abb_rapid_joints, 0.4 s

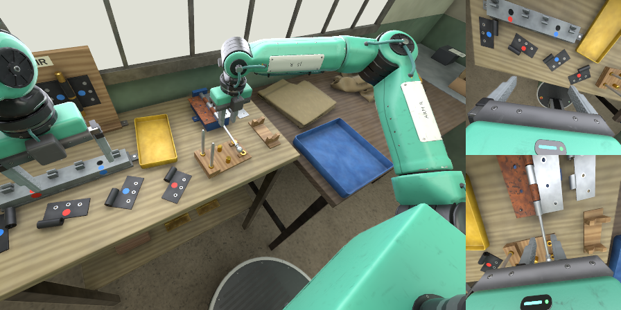R joints 116 27 -108 92 -68 84 -114, 610 -102 85, 2 0 -100, -10 -99 0, 31. L joints 132 49 -111 98 117 -98 45, 556 295 196, 0 0 -100, 0 -100 0, 110. Torso joints 461. Base. Camera 240 216 552, 42 -43 -80, -58 -80 12
T_ROB_R: MoveAbsJ [116.1,26.6,-108.1,91.6,-68.1,83.7,-113.8], vmax, fine, tool0;
T_ROB_R: g_MoveTo 30.7;
T_ROB_L: MoveAbsJ [131.5,49.3,-111.4,97.6,117.2,-97.8,45.2], vmax, fine, tool0;
T_ROB_L: g_MoveTo 110.0;
Set_torso [460.5];
Set_base [0.0,0.0,0.0];

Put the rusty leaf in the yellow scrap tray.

T_ROB_R: MoveAbsJ [112.1,20.7,-108.4,72.4,-67.4,86.7,-126.2], vmax, fine, tool0;
T_ROB_L: MoveAbsJ [131.6,49.4,-111.4,97.7,117.2,-97.8,45.2], vmax, fine, tool0;
Set_base [0.0,0.1,0.0];
